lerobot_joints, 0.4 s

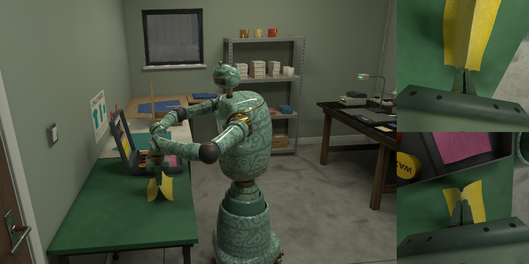R joints 95 -11 -89 60 -130 108 -51, 510 110 90, 0 0 -100, -100 4 0, 2. L joints 92 56 -84 101 119 -108 -14, 512 305 90, 0 0 -100, -100 4 0, 3. Torso joints 258. Base. Camera 436 1666 803, -9 -94 -32, -99 10 -3
{"right_j1.pos": 95.4, "right_j2.pos": -11.1, "right_j3.pos": -89.2, "right_j4.pos": 59.9, "right_j5.pos": -130.3, "right_j6.pos": 107.6, "right_j7.pos": -51.0, "right_grip.pos": 2, "left_j1.pos": 91.8, "left_j2.pos": 56.3, "left_j3.pos": -84.3, "left_j4.pos": 100.5, "left_j5.pos": 118.9, "left_j6.pos": -107.5, "left_j7.pos": -13.9, "left_grip.pos": 2, "t1.pos": 258.1, "forward.pos": 0.0, "left.pos": 0.0, "turn_left.pos": 0.0}

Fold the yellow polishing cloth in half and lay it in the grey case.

{"right_j1.pos": 105.6, "right_j2.pos": -6.9, "right_j3.pos": -86.0, "right_j4.pos": 66.0, "right_j5.pos": -126.4, "right_j6.pos": 116.7, "right_j7.pos": -53.6, "right_grip.pos": 4, "left_j1.pos": 105.2, "left_j2.pos": 54.3, "left_j3.pos": -85.6, "left_j4.pos": 101.9, "left_j5.pos": 134.9, "left_j6.pos": -119.9, "left_j7.pos": -3.5, "left_grip.pos": 4, "t1.pos": 257.5, "forward.pos": 0.0, "left.pos": -0.1, "turn_left.pos": 0.0}
